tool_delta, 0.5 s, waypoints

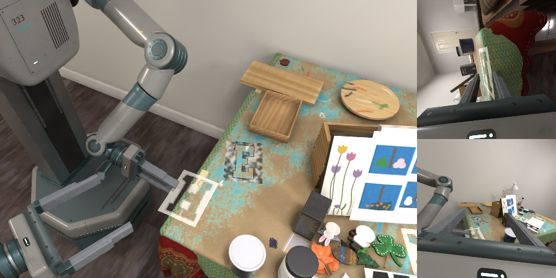R -196 584 318, 78 7 62, 62 -1 -78, 128. L -104 845 520, 87 28 -42, -25 96 12, 40. Camera 1607, 0 77 64, 100 -1 0

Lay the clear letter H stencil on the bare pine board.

R500500501500500500500 L500498499500500500460
